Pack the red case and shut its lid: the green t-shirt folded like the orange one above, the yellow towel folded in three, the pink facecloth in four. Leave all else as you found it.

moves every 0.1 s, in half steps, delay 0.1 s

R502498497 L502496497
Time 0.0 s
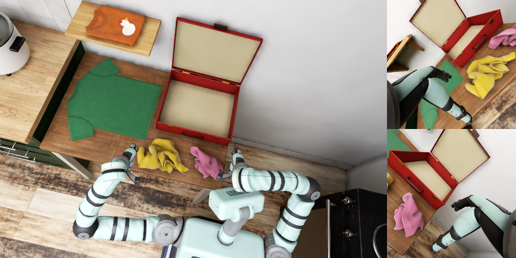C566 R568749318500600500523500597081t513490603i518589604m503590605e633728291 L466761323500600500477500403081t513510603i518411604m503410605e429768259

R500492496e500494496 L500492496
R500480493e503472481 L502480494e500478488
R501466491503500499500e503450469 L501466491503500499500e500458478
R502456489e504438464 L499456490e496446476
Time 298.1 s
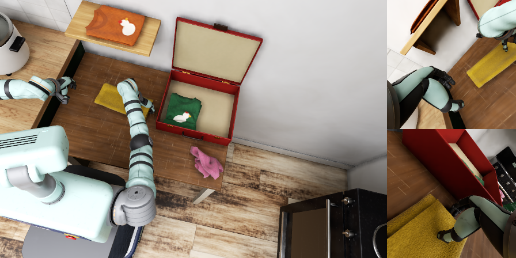C566 R471806405485599503596515478048t513509605i518569605m503570605e475753337 L396754394500600500477500403039t512486604i518435605m503435605e317715358

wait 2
R500498496
R500500496
R500500496
hold
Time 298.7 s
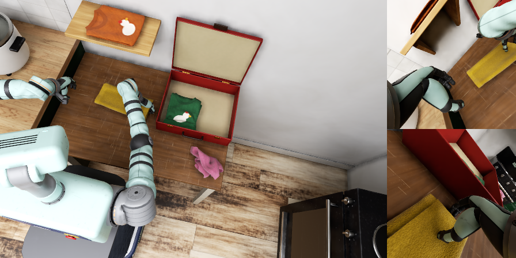C566 R471806405485599503596515478048t513509604i518569605m503570605e475753337 L396753394500600500477500403039t512486604i518435605m503435605e317715358

R500500496
hold
R502498497t500499500
R502500497
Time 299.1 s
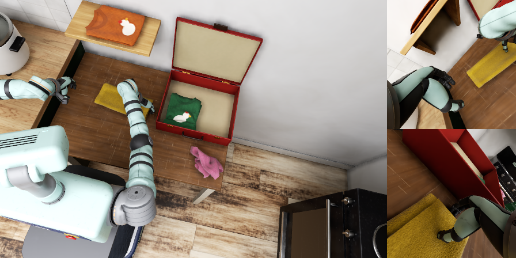C566 R471807405485599503596515478048t513509604i518569605m503570605e475753337 L396753394500600500477500403039t512486604i518435605m503435605e317715358

hold
R499498497
R499500497
hold
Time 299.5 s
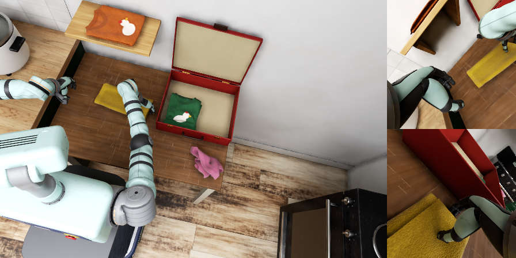C566 R471807405485599503596515478048t513509604i518570605m503570605e475753337 L396753394500600500477500403039t512486604i518435605m503435605e317715358

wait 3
R500502496
hold
Ri500501500
hold
Rt501499500
hold
hold
R500500496t501500500i500500501
R499500497t500505500i500497500m500498500
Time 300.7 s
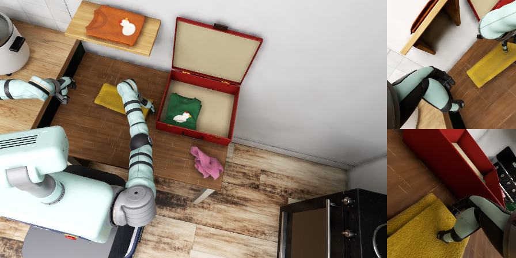C566 R471807405486599503596515478048t513509604i518570605m503570605e475753337 L396753394500600500477500403039t512486604i518435605m503435605e317715359

R497500498501500503500t500512499i500492500m500496500
Rt501521497i500486498m501493499
R498500496501500503500t503531492i499479496m501489498
R498500496501500503500t503527492i499482496m500489498
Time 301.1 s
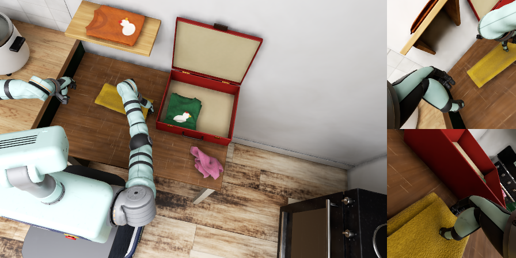C566 R470808405484599504596516478024t513524603i518558604m504563604e475753337 L396754394500600500477500403039t512486604i518435605m503435605e317715358

R499500497502500504500t502517494i500489497
R499500497501500506500t500503499i500498500m500498500
Rt499492502i500504501m500502501
R498498496501500503500t499485504i500508502m500504502
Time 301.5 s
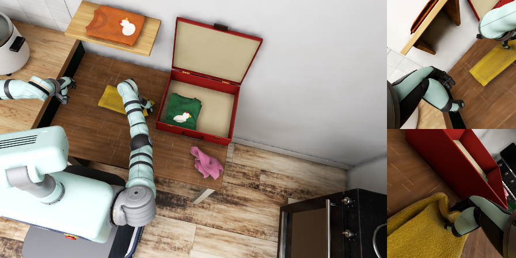C566 R470808406481598504596519478011t514532601i517553604m504558604e475753337 L396753394500600500477500403039t512486604i518435605m503435605e317715359

R495500497501500506500i501507502m500502502
Rt499486503
R498500496501500506500t499494502i500500501m500498501
R498500496501500506500t500504500i500498500m500499500
